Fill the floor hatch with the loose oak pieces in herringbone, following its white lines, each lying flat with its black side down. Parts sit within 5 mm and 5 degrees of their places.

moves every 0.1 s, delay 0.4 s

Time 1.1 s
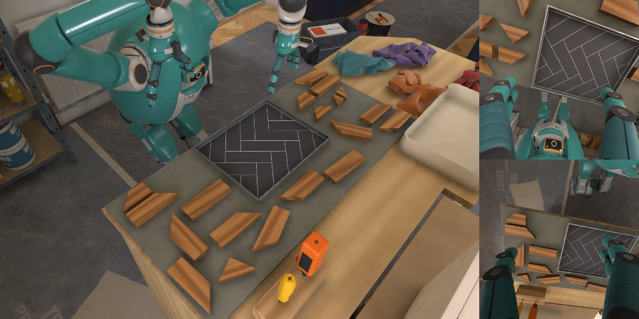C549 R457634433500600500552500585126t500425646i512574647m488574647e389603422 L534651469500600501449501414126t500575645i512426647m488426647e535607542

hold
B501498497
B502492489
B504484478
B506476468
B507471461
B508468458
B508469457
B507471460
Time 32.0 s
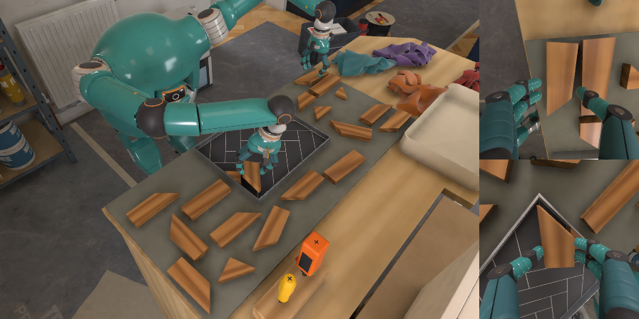C549 R511693410474597500403474499044t500469645i512530647m488530647e452636404 L574695542500600501562501422054t500535646i512465647m488465647e529634601

L499504501
L498502502
L498501503
L498499503
L499496501t500500499
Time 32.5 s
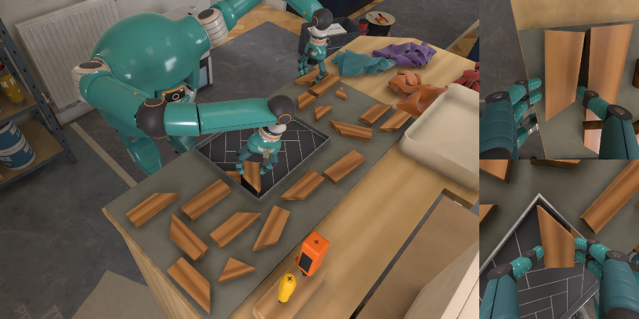C549 R511693410474597500403474499044t500469645i512530647m488530647e452636404 L573701541499600502562502421053t500535646i512465647m488465647e529634600

L500493499
L502491498
L502491498
L501494499
Lt500500501
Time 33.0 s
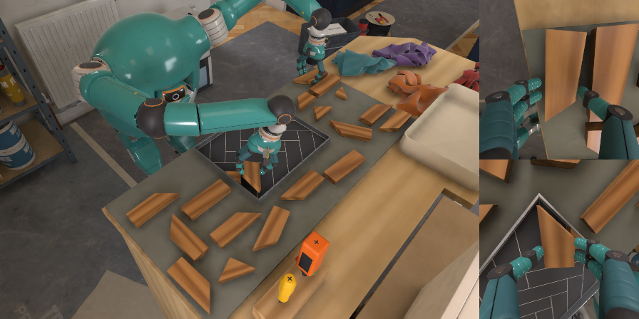C549 R511693410474597500403474499044t500469645i512530647m488530647e452636404 L572701542499600502562502422054t500536646i512465647m488465647e528634601

L500499500
hold
hold
hold
R500503498 L500501500
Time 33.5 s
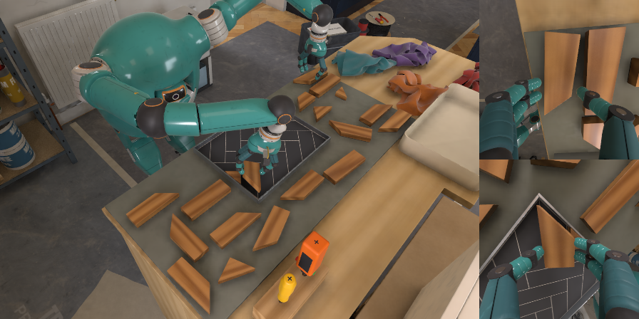C549 R511693410474597500403474499044t500469645i512530647m488530647e452636404 L572697542499600501562502422054t500536646i512465647m488465647e528634601

R500507497 L500502501
R499510497501500500500 L500504501500501500500
R500510499 L500504500499502500500
R500508500 L500505500
R500507500 L499505500
R500505499 L499505500
R500504499 L500505500
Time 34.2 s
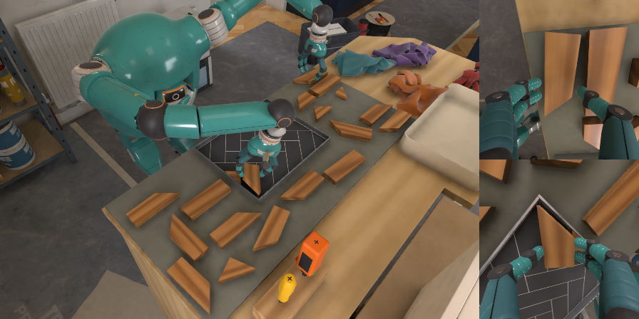C549 R511695410474597500403474499044t500469645i512530647m488530647e452637403 L572698542499600501561502421054t500536646i512465647m488465647e528634601

R500503498 L501504500
R499502497 L500503500
hold
hold
hold
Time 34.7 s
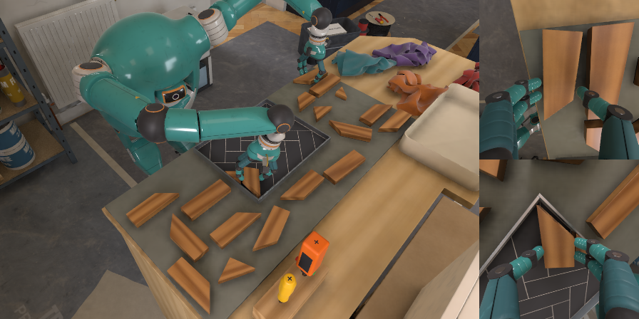C549 R511699409474597501403474499044t500469645i512530647m488530647e452639403 L572701542499600501561501420054t500536646i512465647m488465647e528634601

Rt500507499i500495499m500495499 Lt500495500i500505500m500505500
Rt500500499i500499500m500499500
Rt500498500i500501500m500502500 Lt500494500i500505500m500505500
Rt500498500i500503500m500503500 Lt500497500i500505500m500505500
Rt500498500i500503500m500503500 Lt500495498i500504499m500503499
Ri500503500m500503500 Lt500490497i500507498m500507498
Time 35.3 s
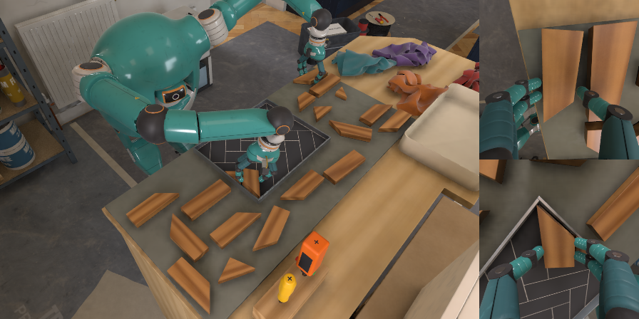C549 R511699408474597500403474499045t500468645i512530647m488530647e452639402 L572701542499600501561501420053t500535646i512466647m488466647e528634601

Lt500485496i500510498m500510498
Li500510498m500510498
R499500500 Li500511498
R497500500 Lm500511498
R496499500
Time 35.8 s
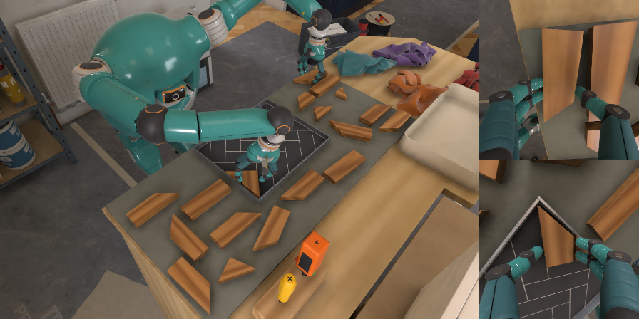C549 R511699408474597500403474499051t500465645i512533647m488533647e452639402 L572701542499600501561501420045t500531645i512469647m488469646e528634601

R496499500
hold
R499500500
hold
hold
R500498500 L500493500
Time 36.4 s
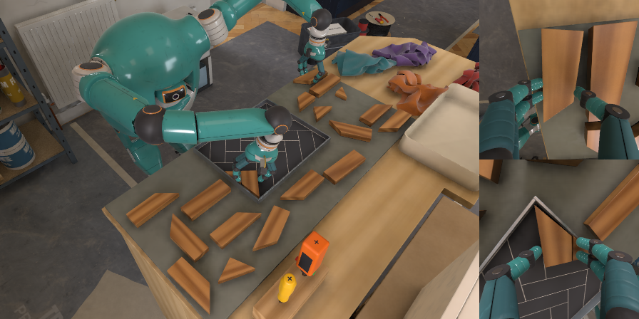C549 R509699409474597500403474499053t500465645i512534647m488534647e450639401 L572701542499600501561501420044t500531645i512469647m488469646e528634601

R501495500 L500485500
R502490500 L500477499500499500500e501503500
R503488499500499500500 L498472495500497500500
R502486498 L494477484501496500500
R500486496500498499500 L489487472501495501500
R497487493500497499500 L485494460500493501500
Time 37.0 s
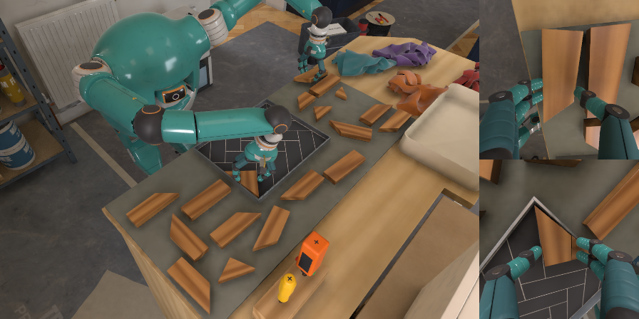C549 R509698408474597501403474499053t500464645i512534647m488534647e450638401 L572698542499600501561501420044t500531645i512469647m488469646e528634601

R494490490500496499500 L482498453500491500500
R490494488501495498500 L481500449501491500500
R487497486501494498500 L480500449501490501500
R483500483500493498500 L480500449500490501500
R481500480500492497500 L480499449500490501500e518487458
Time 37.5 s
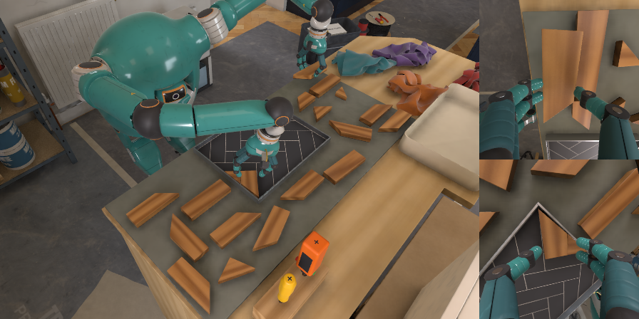C549 R510691407475597500403475496053t500464645i512534647m488534647e450635402 L568689530499600501567502426044t500531645i512469647m488469646e533632596

R480500478501490497500 L480499449500489501500
R478500477501489497500 L481499448500489500500
R478500477501489496500 L481500449500489501500
R479499478501489496500 L480500449500489501500
R478500478501489497500 L480500449500489501500
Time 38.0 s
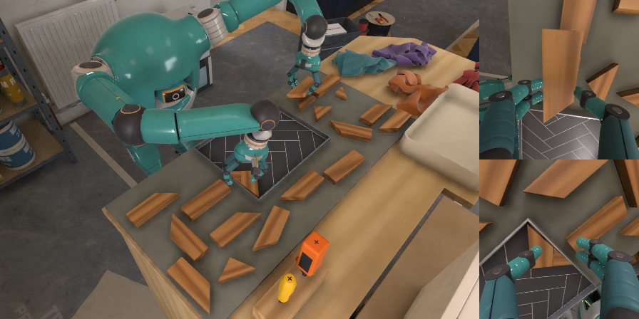C549 R502689398479598497404479484053t500464645i512534647m488534647e440633394 L558689503497600503580504440044t500531645i512469647m488469646e545626575

R478500477501489497500 L480500449500489501500e500493450
R478500477502488496500 L480500450500489501500e496493450
R478500477502488496500 L481499450499489500500
R478500477502489497500e471499493 L481499449499489501500
R478500477502489497500e472498495 L481500449500489501500
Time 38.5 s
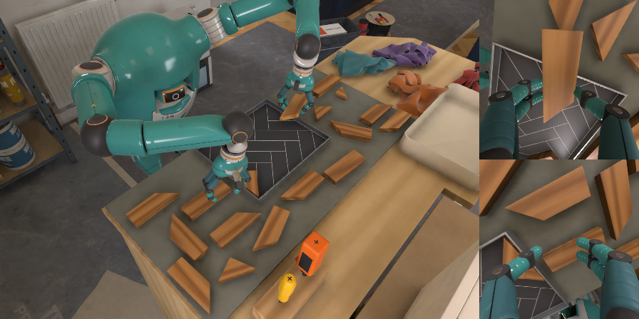C549 R490689386487599496408486464053t500464645i512534647m488534647e424633385 L547689475496600503591505458044t500531645i512469647m488469646e551622547

R479500477502489497500 L480500449500490501500
R478502478502490498500 L480501450500490501500
R480500479502491497500 L480498450499490500500
R481504481502492498500 L480501451500491500500
R485506484501493498500 L482504453500492500500
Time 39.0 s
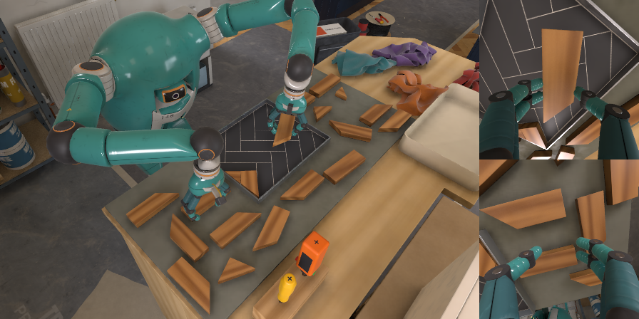C549 R479689373495600497417494444053t500464645i512534647m488534647e408633380 L537689447494600502597506478044t500531645i512469647m488469646e547619519

R489507487501495499500 L484508458499493501500
R492506491500497499500 L489510470499495500500
R496505495500498499500 L494511483499497500500
R498502498 L498507493499498500500
R499501499 L500502498
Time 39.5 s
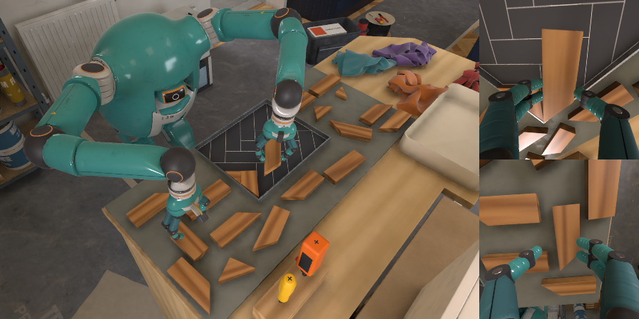C549 R468691362499600500428499431053t500464645i512534647m488534647e397635379 L526690420493600502600507495044t500531645i512469647m488469646e534624493

hold
L500500500
hold
hold
R500503500 L501503501501500501500
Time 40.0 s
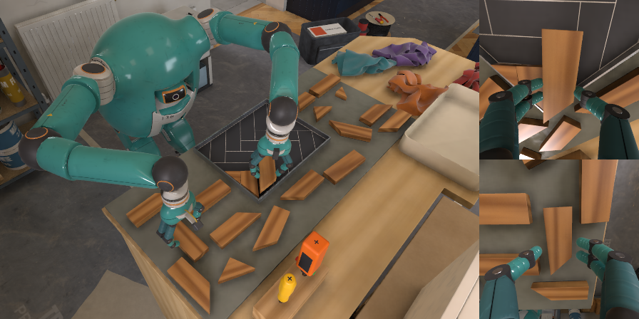C549 R466693360500600500430500428053t500464645i512534647m488534647e394636379 L523694410492600500600508501044t500531645i512469647m488469646e529629485

R500507500 L501506501501500502500
R500512500500499501500 L500507501
R500514500 L500505500
R500513500 L500504500
R500511500 L499504499
R500509500 L498503497
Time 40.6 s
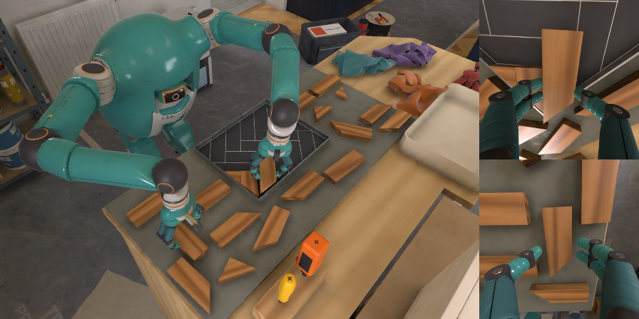C549 R466695359500600500430500428053t500464645i512534647m488534647e394637378 L523696411490600501600510501044t500531645i512469647m488469646e529630485

R500507500 L498502496
L498500498
R500501500
L500499500
hold
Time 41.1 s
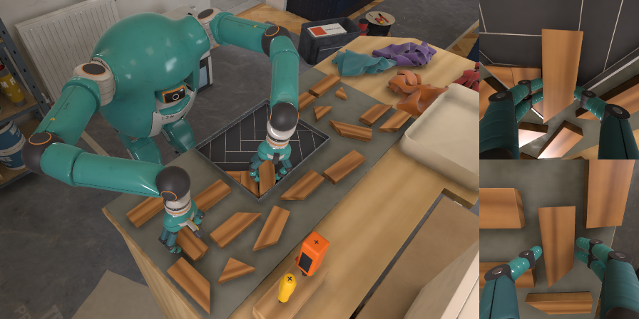C549 R466701360499600500431500428053t500464645i512534647m488534647e394639378 L523698410490600501600510501044t500531645i512469647m488469646e529631484

Rt500504500i500496500m500496500 Lt500490498i500508498m500508498
Rt500505500i500495500m500495500 Lt500497500i500503500m500503500
Ri500495500m500495500 L500500500t500501500i500499500m500499500
Rt500499500i500495500m500495500 Lt500502500i500498500m500498500
Rt500503500i500498500m500498500 Lt500503500i500496500m500496500
Rt500508499i500494499m500495499
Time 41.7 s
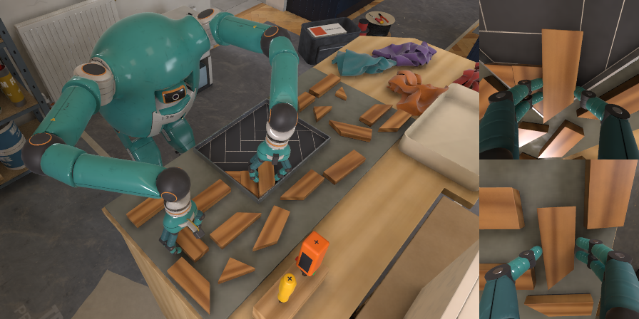C549 R466702359499600500431500428050t500466645i512533647m488533647e394640378 L522698409490600501600510501045t500531645i512469647m488469646e528632483

Rt500515497i500492498m500492498 Li500498500m500498500
Ri500490498m500491498 Lt500503500
Rt500515496i500489497m500489497
L499500500
L497499500t500503500
L497499500
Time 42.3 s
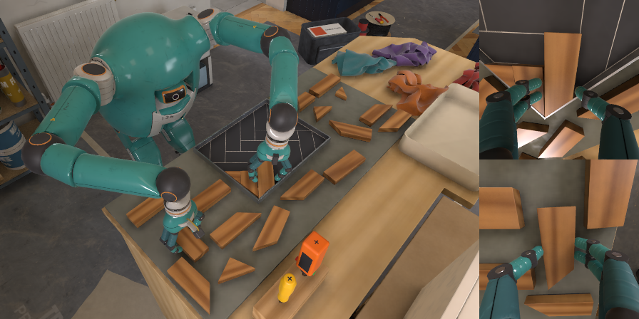C549 R466702360499600500431500428046t500468646i512530647m488530647e394640378 L522698410490600501600510501051t500534646i512466647m488466647e528632483

L497499500t500501500
Lt500499500
Lt500499500
hold
hold
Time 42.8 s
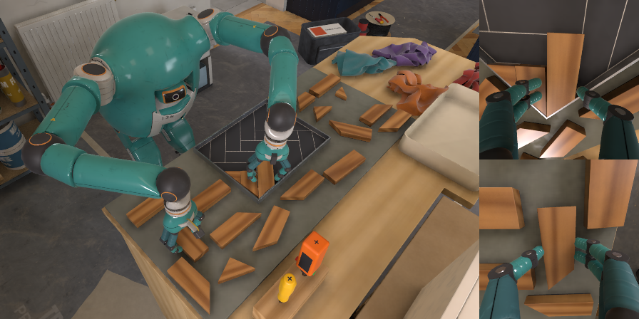C549 R466702360499600500431500428044t500469645i512530647m488530646e394640378 L521698410491600501600509501054t500537646i512465647m488465647e528631483

R500495500 L501494501
R500489500 L502487502
R500480500500499500500 L506482507500501500500
R501475501499498500500 L512481514500503500500
R503476507499496501500 L518486524500506499500
R507481514499494502500e506489502 L523494534500508499500e523487532
R512489524498492502500 L527499540500510499500
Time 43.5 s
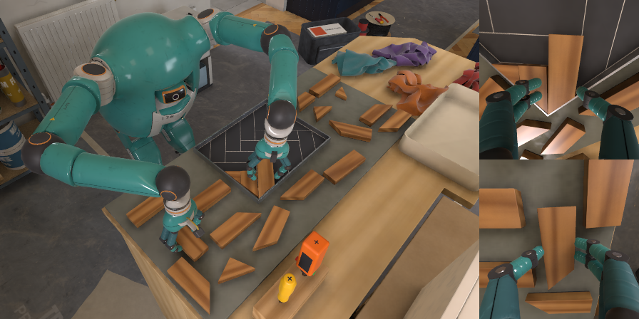C549 R466700359499600500431500428044t500469645i512530647m488530646e394639378 L521695410490600501600509501053t500536646i512465647m488465647e528630484

R516496532497490502500 L529500543500511499500
R519500537497488502500 L529501544500512499500
R521499540497487503500 L529500544500513498500
R521500542496486503500 L529500544500513498500
R521500543496486502500 L530500545500513499500
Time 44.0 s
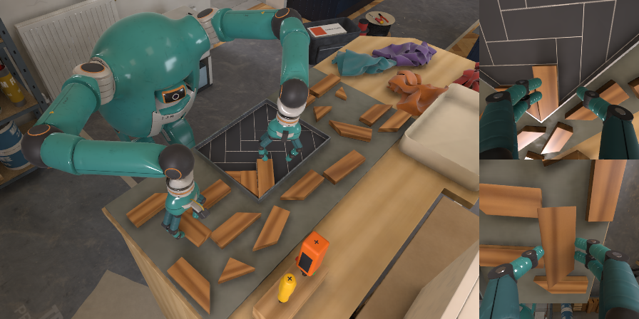C549 R469689365498600498438497422044t500469645i512530647m488530646e397634379 L532689424492600502599508489053t500536646i512465647m488465647e538623498

R521500542496486502500e529494507 L530499545500513499500e511498543
R521500542496485502500 L529499544500513498500
R521499542496485501500 L529500544500513498500
R521499542496486501500 L530501544500513499500
R521500542495486501500 L530500544500512499500
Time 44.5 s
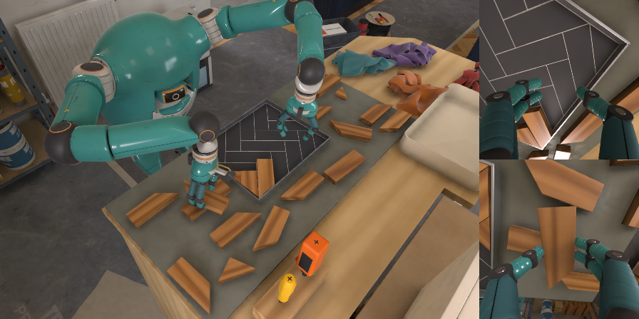C549 R480689387495599490459489409044t500469645i512530647m488530646e409634381 L547689449495600502594505466053t500536646i512465647m488465647e549623522

R520502541496487501500 L529501544500512499500
R518504538497489500500 L527503541499511499500e497502538
R515506532497491500500 L524506536499509499500
R511508522498493500500 L518507526500506499500
R507508513499496500500 L511509517500504499500
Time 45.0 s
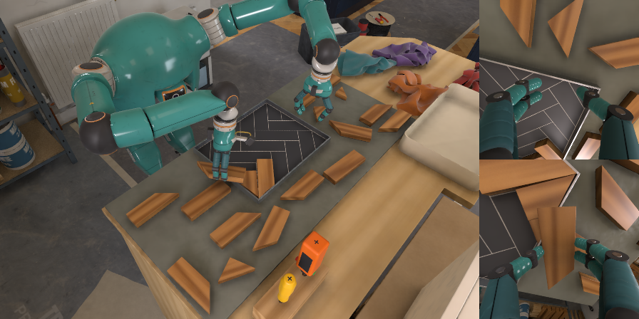C549 R491689410496598480486480403044t500469645i512530647m488530646e428631387 L563689473498600502583503444053t500536646i512465647m488465647e552624545

R503505506 L505506507
R501502502500499500500 L502502502
hold
R500500500
hold
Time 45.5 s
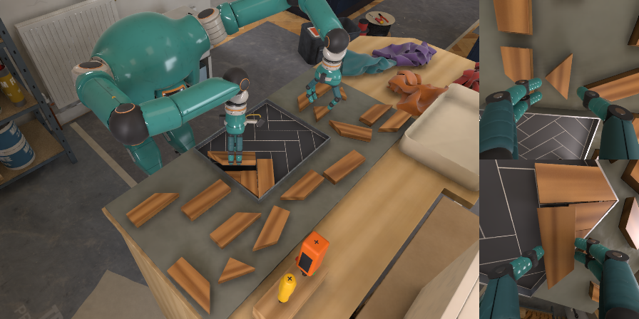C549 R498692425499597475501475403044t500469645i512530647m488530646e440632394 L574692490499600501574501432053t500536646i512465647m488465647e551626560

hold
R500505500 L500502500t500498500i500501500m500501500
R500510500 L500505500t500494499i500505499m500504499
R500510500 L500509500t500498500i500502500m500501500
R500508500 L500511500t500494499i500505499m500505499
R500506500 L500510500t500499500i500501500m500502500
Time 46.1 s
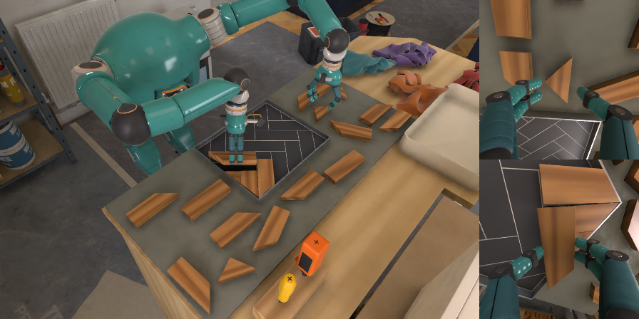C549 R499693425499597475501475403044t500469645i512530647m488530646e441632394 L575693490500600501573501432053t500536646i512465647m488465647e551626561

R500505500 L500509500t500495500i500504500m500503500
R500504500 L500509500t500501501i500500501m500500501
R501503499 L500509500
R501502497 L500507500t500503500i500499500
R501501496 L500505500
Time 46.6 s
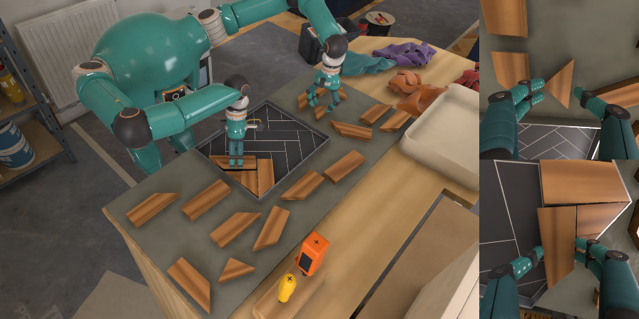C549 R499698425499597475501475403044t500469645i512530647m488530646e441635394 L575698491500600501573501432044t500530645i512470646m488469646e551628560

L500503500
hold
hold
hold
Rt500507498i500494499m500495499 Lt500495500i500505500m500505500
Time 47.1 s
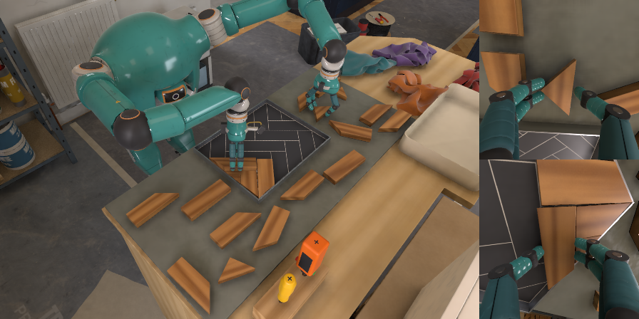C549 R499699424499597475501475403044t500469645i512530647m488530646e441636394 L575701491500600501573501432045t500532645i512470647m488469647e551629560

Rt500500501i500499500m500499500
R500500500t500499500i500502500m500501500 Li500505500m500505500
Rt500498500i500503500m500503500 Lt500501500i500501500m500505500
Rt500498500i500503500m500504500 Lt500497499i500502499m500503499
Rt500498500 Lt500491498i500506498m500505498
Ri500502500 Lt500489497i500507498m500506498
hold
